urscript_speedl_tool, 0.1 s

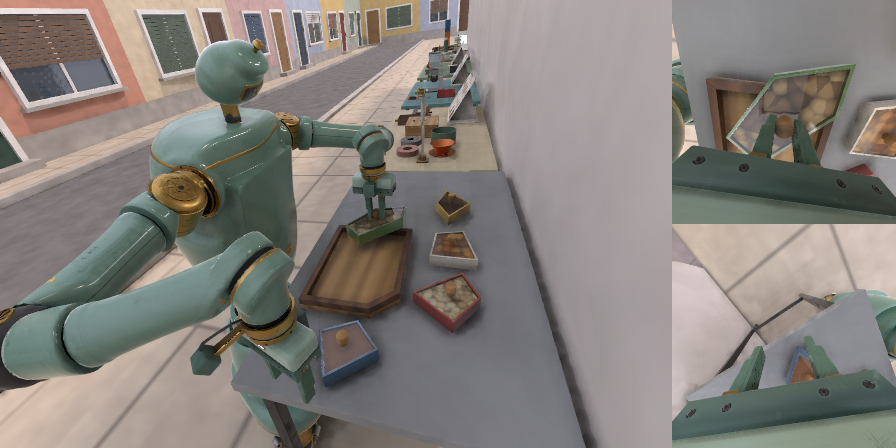R -124 425 273, -1 100 0, -78 -1 62, 55. L 55 459 786, 0 100 1, 91 0 -41, 23. Base. Camera 561, -7 52 85, 99 14 0

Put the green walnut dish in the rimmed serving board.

speedl(in_tool([0.000, 0.000, 0.000, 0.00, 0.00, 0.00]), a=5) # right
rq_move(127) # right
speedl(in_tool([-0.232, 0.025, 0.003, 0.00, -0.01, 0.77]), a=5) # left
rq_move(253) # left
set_base([0.000, 0.000, 0.00])
